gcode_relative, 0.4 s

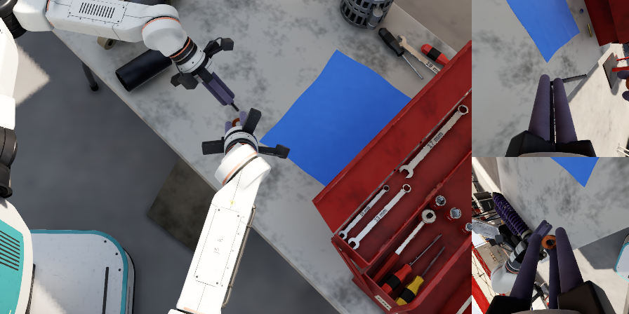R 587 341 209, 0 70 -71, 61 -56 -56, 29. L 564 441 131, 62 -36 -70, 31 -71 64, 9. Camera 539 -141 1309, 3 34 -94, 100 0 4

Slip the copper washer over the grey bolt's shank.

T1 G91 G1 X-0.9 Y10.6 Z2.7 A2.3 B8.0 C2.5 S23.6
T2 G91 G1 X3.1 Y-12.8 Z16.7 A-0.3 B-5.8 C-5.8 S0.0
